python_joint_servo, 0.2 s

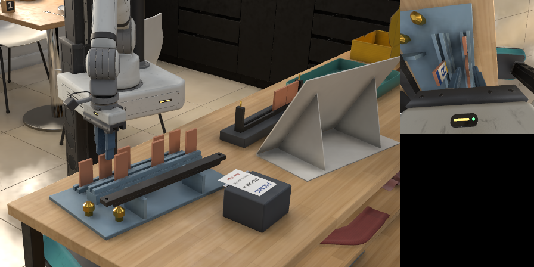R joints 31 32 107 0 41 -129, 498 -267 91, -1 0 -100, -99 -15 1, 27. Torso joints 481. Base. Camera 1706 -864 732, -74 54 -40, 58 82 4
arm.servo_j([0.545, 0.559, 1.872, -0.006, 0.717, -2.257])
arm.gripper.move(0.027)
torso.move(0.481)
base.move(0.000, 0.000, 0.000)

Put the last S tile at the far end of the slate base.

arm.servo_j([0.545, 0.594, 1.881, -0.006, 0.672, -2.257])
